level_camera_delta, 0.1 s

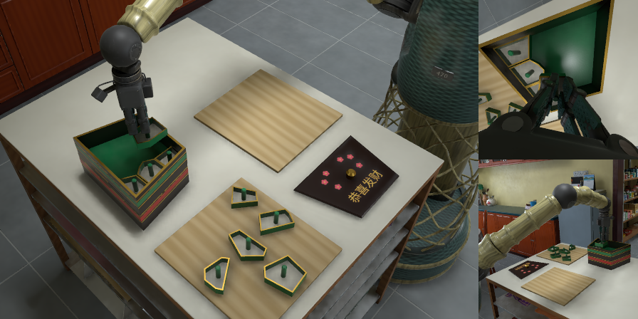R -247 857 888, 1 100 0, -16 0 99, 11. Base. Camera 1049, 0 74 67, 100 0 0

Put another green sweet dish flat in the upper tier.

R498503502500500501489 B500500500
